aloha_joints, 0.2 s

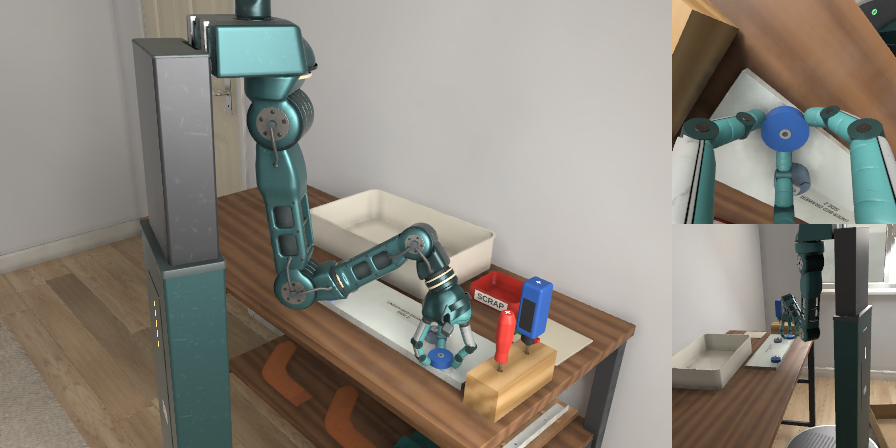R joints 37 1 125 -16 -88 -157, 357 -225 816, 0 0 -100, -45 90 0, 47, tips 0 -31 152, 29 16 153, -28 16 152. Torso joints 634. Base. Camera -271 -1046 1548, 39 83 -41, 90 -43 1
[0.639, 0.010, 2.177, -0.283, -1.528, -2.747, 0.32, 0.000, -0.031, 0.152, 0.029, 0.016, 0.153, -0.028, 0.016, 0.152, 0.634, 0.000, 0.000, 0.000]

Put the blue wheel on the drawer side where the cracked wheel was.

[0.638, 0.011, 2.182, -0.283, -1.534, -2.748, 0.34, 0.000, -0.033, 0.152, 0.030, 0.017, 0.153, -0.029, 0.017, 0.152, 0.634, 0.000, 0.000, 0.000]
